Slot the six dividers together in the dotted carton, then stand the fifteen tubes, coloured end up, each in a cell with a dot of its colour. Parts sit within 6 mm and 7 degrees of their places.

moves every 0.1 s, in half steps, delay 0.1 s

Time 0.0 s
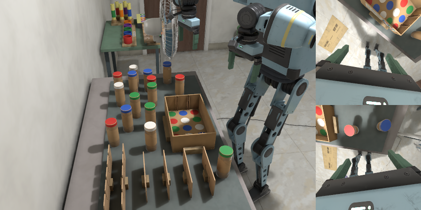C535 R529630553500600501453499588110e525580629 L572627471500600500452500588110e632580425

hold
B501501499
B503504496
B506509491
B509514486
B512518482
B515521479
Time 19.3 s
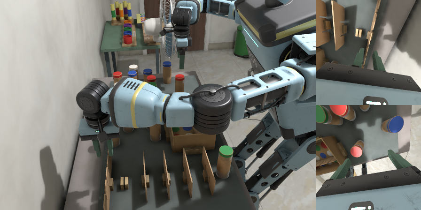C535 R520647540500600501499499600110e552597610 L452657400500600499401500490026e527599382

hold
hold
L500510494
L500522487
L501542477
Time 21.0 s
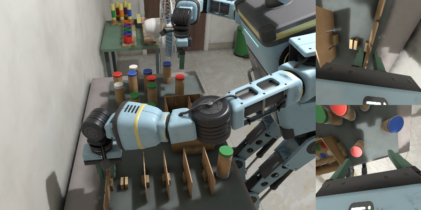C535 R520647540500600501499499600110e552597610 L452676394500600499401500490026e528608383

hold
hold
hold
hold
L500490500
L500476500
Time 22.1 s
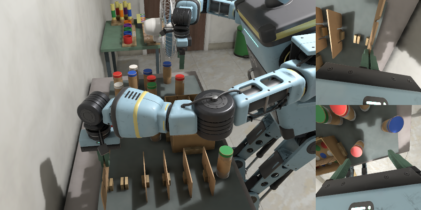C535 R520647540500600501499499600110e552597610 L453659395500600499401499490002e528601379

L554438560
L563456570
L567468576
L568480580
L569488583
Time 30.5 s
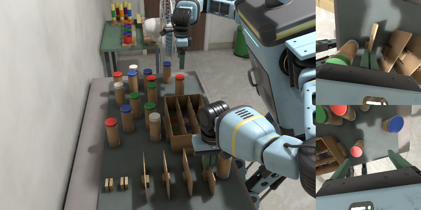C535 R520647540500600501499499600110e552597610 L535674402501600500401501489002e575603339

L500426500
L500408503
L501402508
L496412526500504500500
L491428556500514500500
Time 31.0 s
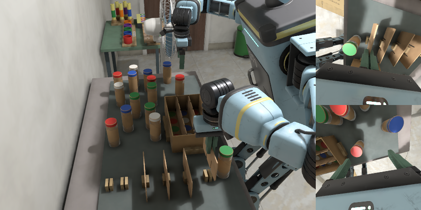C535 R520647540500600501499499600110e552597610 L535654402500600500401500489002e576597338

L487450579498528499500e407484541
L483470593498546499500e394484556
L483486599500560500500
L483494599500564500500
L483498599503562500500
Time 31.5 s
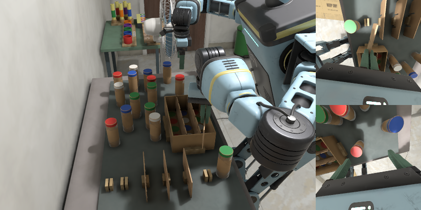C535 R520648540500600501499499600110e552597610 L531641421500600499401500517002e552593351

L482500601503562500500
L482500601500562500500e426496589
L483500599500562500500
L485500600502562501500
L485500600502562501500
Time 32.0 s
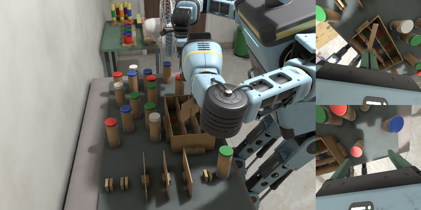C535 R520648540500600501499499600110e552597610 L527641452501600499433501574002e530594375

L483504599500564500500
L482510598500564500500
L485516590500550500500
L489526577502530501500
L490532555502514501500
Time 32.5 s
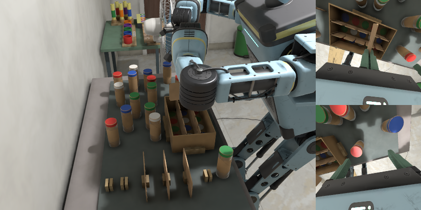C535 R520647540500600501499499600110e552597610 L522643479501600499484501599002e520595403

L494532529
L497524510
L500516503
L500508500
hold
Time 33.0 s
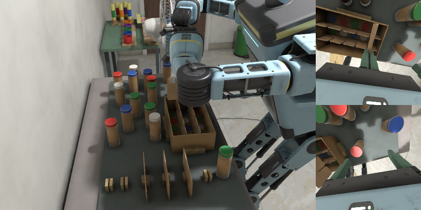C535 R520647540500600501499499600110e552597610 L521650487500600500490500600002e519599410

hold
L498510499501500498500
L498522499
L498532499
L500538500
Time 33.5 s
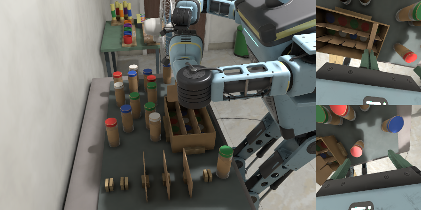C535 R520647540500600501499499600110e552597610 L521653487501600500490500599002e520601410

L500550500e503518500
L500560500
L500562500
L500560500
L498546499
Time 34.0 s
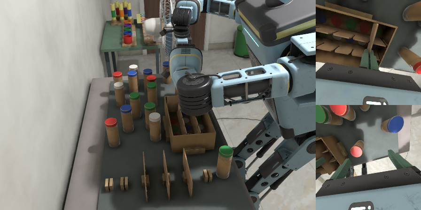C535 R520647540500600501499499600110e552597610 L521666487501600500490500600002e521607410

L500530500
L499514502
hold
hold
hold
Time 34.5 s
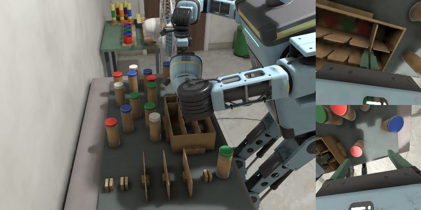C535 R520647540500600501499499600110e552596610 L521674487501600500490500600002e521611410

L500504500500498500524
hold
hold
L500500500
hold
hold
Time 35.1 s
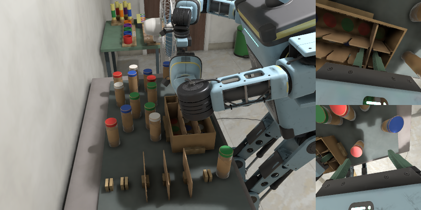C535 R520647540500600501499499600110e552597610 L521675487501600500489500599026e521611410

L500490500
L500474500
L500450500
L500426497
L501422477500496500500
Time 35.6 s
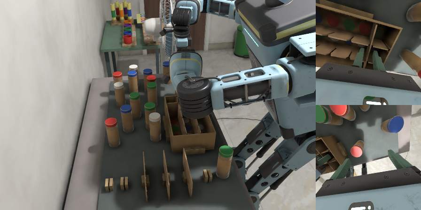C535 R520647540500600501499499600110e552597610 L521669487501600500489500599026e521608410

L497434445500488500500
L495454417500472500500
L496474404500452500500
L495490398500438500500
L497496397500432500500
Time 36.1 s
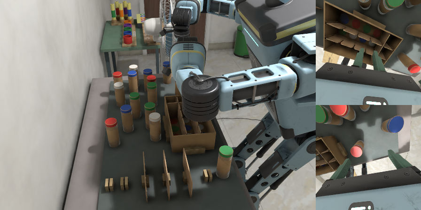C535 R520647540500600500499499600110e552597610 L520653470500600501468499595026e523600393

L497498397498432499500
L495500395498434499500
L494502397500434500500
L494500397500434500500e565492416
L497500397500434500500e569490422
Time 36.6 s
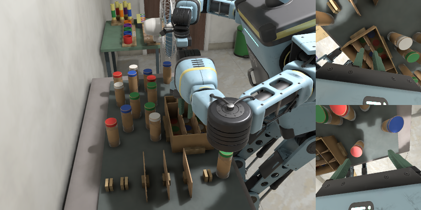C535 R520647540500600500499500600110e552597610 L519653444500600500421500561026e536600367

L497500397500434500500e574494429
L494502400498436499500e572496441
L494504405498442499500e570496449
L497510424500458500500e558496460
L498516451500480500500
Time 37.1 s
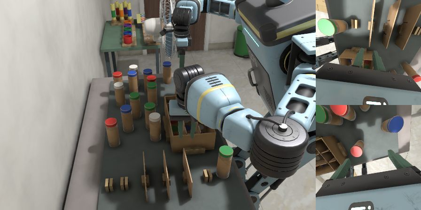C535 R520647540500600500499500600110e552596610 L517653416500600500400500503026e556599348

L498516475
L498512490
L500510500
hold
hold
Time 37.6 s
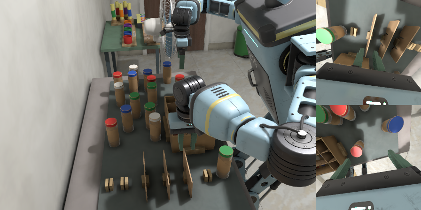C535 R520647540500600501499499600110e552597610 L516657406500600500401500489026e562599344

L500500500
hold
L500506497
L501514490
L502530483
L504548474
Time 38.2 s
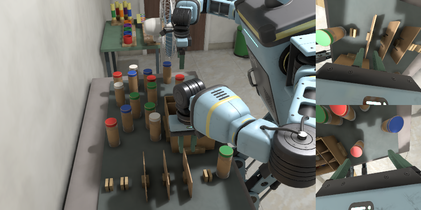C535 R520647540500600501499499600110e552597610 L516659405500600500401500489026e562600344

L504558474500502500500
L503558481
L501548490
L498536496
L500522500
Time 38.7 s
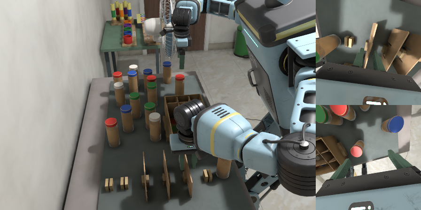C535 R520647540500600501499499600110e552597610 L517673400500600500400500490026e566604342

hold
L500502500
hold
hold
L500500500500500500474
hold
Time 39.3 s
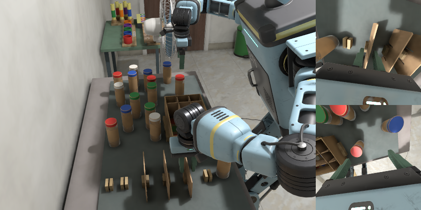C535 R520647540500600501499499600110e552597610 L517675400500600500400500490026e566605343

hold
hold
hold
hold
L500492500
